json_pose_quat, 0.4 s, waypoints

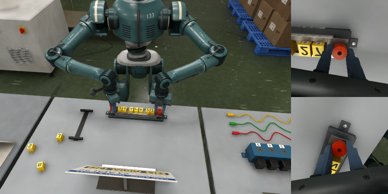R 413 -139 55, -1 0 -100, -88 -48 1, 28. L 439 113 56, 0 1 -100, 26 97 1, 28. Base. Camera 1100 9 822, -71 3 -71, 2 100 2
{"right": {"position": [0.413, -0.139, 0.055], "rotation": [0.004, 0.859, -0.511, -0.003], "gripper": 0.028}, "left": {"position": [0.439, 0.113, 0.056], "rotation": [0.002, 0.131, 0.991, 0.004], "gripper": 0.028}, "base": [0.000, 0.000, 0.000]}

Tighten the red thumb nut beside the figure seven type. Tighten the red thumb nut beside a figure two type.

{"right": {"position": [0.414, -0.139, 0.055], "rotation": [-0.001, 0.668, -0.744, -0.005], "gripper": 0.023}, "left": {"rotation": [0.003, 0.418, 0.909, -0.002], "gripper": 0.024}}
